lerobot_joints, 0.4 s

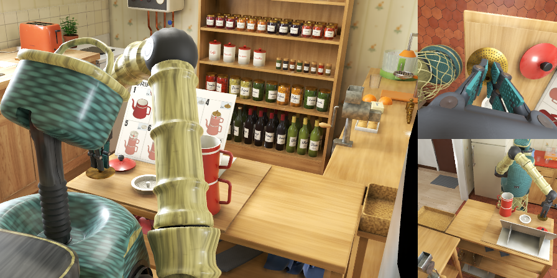R joints 142 -13 43 84 -20 -61 -18, 679 252 88, 0 0 -100, 94 -35 0, 10. Torso joints 448. Base. Camera -508 -386 731, 90 21 -39, 24 -97 4
{"j1.pos": 142.0, "j2.pos": -12.7, "j3.pos": 43.3, "j4.pos": 84.5, "j5.pos": -20.2, "j6.pos": -60.6, "j7.pos": -17.5, "grip.pos": 9, "t1.pos": 447.9, "forward.pos": 0.0, "left.pos": 0.0, "turn_left.pos": 0.0}

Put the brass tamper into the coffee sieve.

{"j1.pos": 147.4, "j2.pos": -5.6, "j3.pos": 43.8, "j4.pos": 88.3, "j5.pos": -20.4, "j6.pos": -65.3, "j7.pos": -20.0, "grip.pos": 6, "t1.pos": 447.3, "forward.pos": 0.2, "left.pos": 0.0, "turn_left.pos": 0.0}
